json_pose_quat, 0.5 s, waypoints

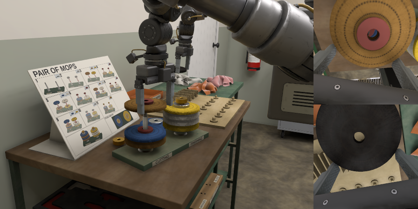R 607 -480 166, 8 -3 -100, -9 -100 3, 107. L 436 199 170, 0 0 -100, -34 -94 0, 107. Camera 93 913 405, 41 -87 -28, -90 -43 0
{"right": {"position": [0.607, -0.480, 0.166], "rotation": [0.015, 0.998, -0.042, 0.040], "gripper": 0.107}, "left": {"position": [0.436, 0.199, 0.170], "rotation": [0.002, 0.985, -0.170, 0.000], "gripper": 0.107}}

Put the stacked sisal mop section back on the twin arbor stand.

{"right": {"position": [0.607, -0.481, 0.166], "rotation": [0.014, 0.998, -0.042, 0.040], "gripper": 0.097}, "left": {"position": [0.431, 0.207, 0.163], "rotation": [0.001, 0.990, -0.143, 0.001], "gripper": 0.098}}
